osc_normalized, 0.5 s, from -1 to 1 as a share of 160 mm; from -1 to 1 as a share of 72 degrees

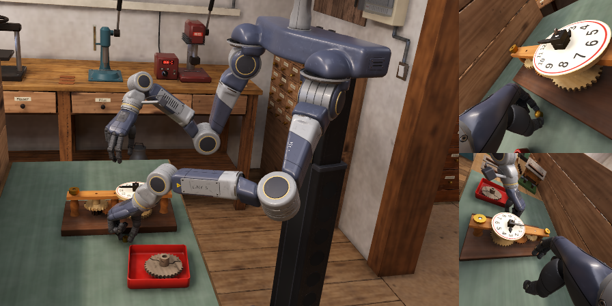R 480 -217 159, 0 1 -100, 75 66 0, 55, tips 15 12 125, 24 81 125, 6 82 125, -10 39 65, -21 39 58. L 545 42 27, -1 0 -100, -72 69 0, 5, tips 15 -32 125, 15 -60 125, 6 -44 75, -10 -40 66, -21 -39 60. Base. Camera 870 1187 777, -44 -81 -38, -89 45 9

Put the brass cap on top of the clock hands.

[-0.013, -0.347, -0.086, -0.002, -0.005, -0.189, -0.14, 0.000, 0.000, 0.000, 0.000, 0.000, 0.000, 0.000, 0.000, 0.000, 0.000, 0.000, 0.000, 0.000, 0.000, 0.000, 0.001, 0.000, -0.001, 0.000, 0.000, 0.000, 1.00, 0.006, -0.050, -0.014, 0.012, 0.046, -0.015, 0.000, -0.001, -0.027, 0.000, 0.000, -0.028, 0.009, 0.000, -0.024, 0.000, 0.000, 0.000]
